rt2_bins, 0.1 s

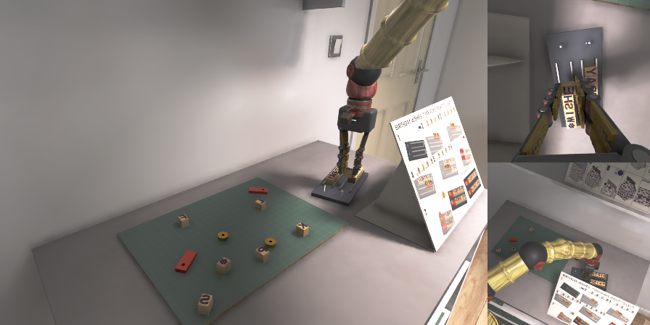R 573 -466 78, 0 0 -100, 100 2 0, 23. Base. Camera 307 345 445, 59 -70 -40, -77 -64 -1

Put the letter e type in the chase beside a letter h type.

0 127 125 128 128 128 131 217 128 128 128
